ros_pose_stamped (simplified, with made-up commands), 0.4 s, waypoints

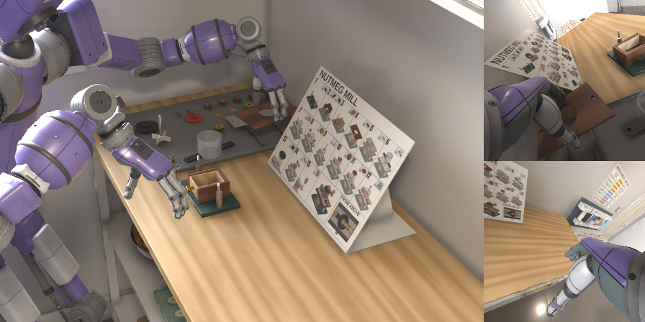R 457 -154 264, 0 0 -100, 100 0 0, 96, tips 15 -12 123, 21 106 124, 4 106 125, -13 107 122. L 447 529 111, 1 0 -100, -83 56 -1, 87, tips 16 4 125, 23 -98 126, 6 -98 125, -10 -42 56. Base. Camera 1050 -1220 1120, -31 79 -54, 93 36 0
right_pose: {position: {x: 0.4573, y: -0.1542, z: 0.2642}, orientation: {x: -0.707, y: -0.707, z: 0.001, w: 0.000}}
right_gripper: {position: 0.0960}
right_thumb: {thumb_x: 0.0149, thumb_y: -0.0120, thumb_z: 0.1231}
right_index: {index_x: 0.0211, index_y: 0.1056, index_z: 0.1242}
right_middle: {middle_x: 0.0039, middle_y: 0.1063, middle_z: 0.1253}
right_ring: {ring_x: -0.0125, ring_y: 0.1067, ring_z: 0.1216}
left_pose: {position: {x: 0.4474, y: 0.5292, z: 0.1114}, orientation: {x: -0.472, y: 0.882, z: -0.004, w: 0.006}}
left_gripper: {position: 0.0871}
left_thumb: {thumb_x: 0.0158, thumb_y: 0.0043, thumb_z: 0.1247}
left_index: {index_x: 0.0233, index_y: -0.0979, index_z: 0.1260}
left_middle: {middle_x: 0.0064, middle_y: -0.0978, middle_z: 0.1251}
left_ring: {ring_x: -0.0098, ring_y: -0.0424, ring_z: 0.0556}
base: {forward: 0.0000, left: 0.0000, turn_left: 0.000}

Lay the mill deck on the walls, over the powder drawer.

right_pose: {position: {x: 0.4572, y: -0.1544, z: 0.2643}, orientation: {x: -0.707, y: -0.707, z: 0.001, w: 0.000}}
left_pose: {position: {x: 0.4321, y: 0.4445, z: 0.1311}, orientation: {x: -0.654, y: 0.756, z: -0.006, w: 0.004}}
left_gripper: {position: 0.0722}
left_thumb: {thumb_x: 0.0160, thumb_y: -0.0142, thumb_z: 0.1265}
left_index: {index_x: 0.0227, index_y: -0.0888, index_z: 0.1276}
left_middle: {middle_x: 0.0063, middle_y: -0.0884, middle_z: 0.1251}
left_ring: {ring_x: -0.0098, ring_y: -0.0424, ring_z: 0.0555}
base: {forward: 0.0000, left: -0.0001, turn_left: 0.000}
